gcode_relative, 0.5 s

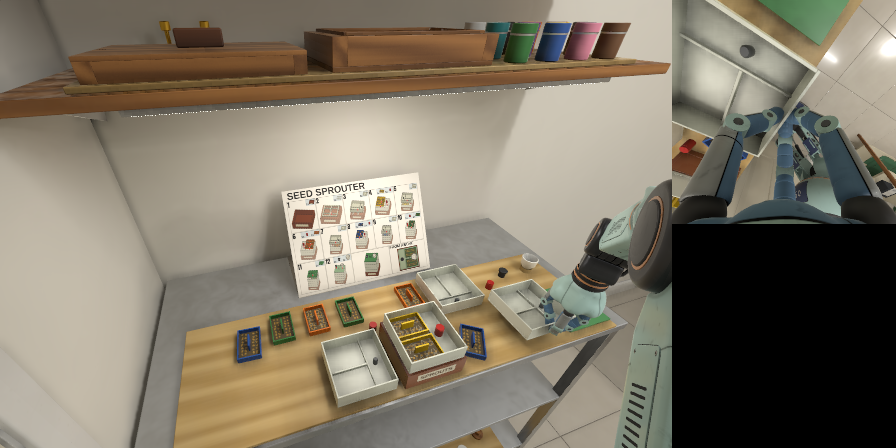R 356 -419 75, 6 -1 -100, -100 -2 -6, 0, tips 0 -8 146, 5 5 146, -5 5 145. Base. Head -16 34. Camera 60 185 662, 80 -23 -56, -28 -96 0

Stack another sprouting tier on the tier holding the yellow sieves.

G91 G1 X-0.1 Y0.1 Z25.4 A0.0 B0.0 C0.0 S40.1
